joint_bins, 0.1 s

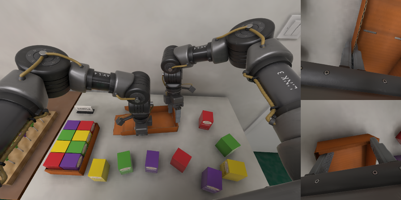R joints 100 17 -121 85 -73 30 59, 494 -197 48, -36 -3 -93, -93 -8 36, 80. L joints 94 -7 -111 94 -69 2 95, 443 -30 18, 1 0 -100, 100 -9 1, 1. Torso joints 685. Base. Head -10 47. Camera 126 -12 581, 67 -12 -73, -18 -98 0

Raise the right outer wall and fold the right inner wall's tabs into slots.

126 127 128 126 129 127 127 187 128 128 128 128 128 128 128 0 128 128 128 128 128 128
